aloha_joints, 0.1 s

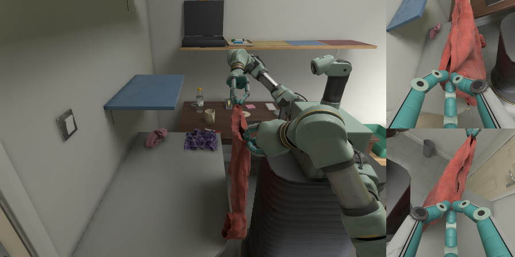R joints 131 51 -92 117 -52 60 -128, 361 -47 1203, 4 82 -57, 100 -5 0, 2, tips 0 -7 147, 7 7 148, -7 5 148. L joints 96 74 -41 114 -80 99 -128, 362 258 1203, 34 -75 -57, -91 -41 0, 0, tips 0 5 148, 10 -6 149, -6 -3 149. Torso joints 266. Base. Camera 496 806 1543, 5 -88 -48, -100 -5 -2
[1.680, 1.297, -0.721, 1.987, -1.390, 1.736, -2.240, 0.00, 0.000, 0.005, 0.148, 0.010, -0.006, 0.149, -0.006, -0.003, 0.149, 2.278, 0.892, -1.606, 2.039, -0.902, 1.048, -2.228, 0.01, 0.000, -0.007, 0.147, 0.007, 0.007, 0.148, -0.007, 0.005, 0.148, 0.266, 0.000, 0.000, 0.000]

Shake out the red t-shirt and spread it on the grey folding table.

[1.533, 1.392, -0.720, 2.085, -1.322, 1.580, -2.270, 0.29, 0.000, -0.023, 0.129, -0.026, 0.015, 0.119, 0.029, 0.017, 0.117, 2.208, 0.924, -1.634, 2.132, -0.945, 0.958, -2.213, 0.24, 0.000, 0.019, 0.129, -0.024, -0.014, 0.120, 0.024, -0.013, 0.120, 0.265, 0.000, 0.000, 0.000]
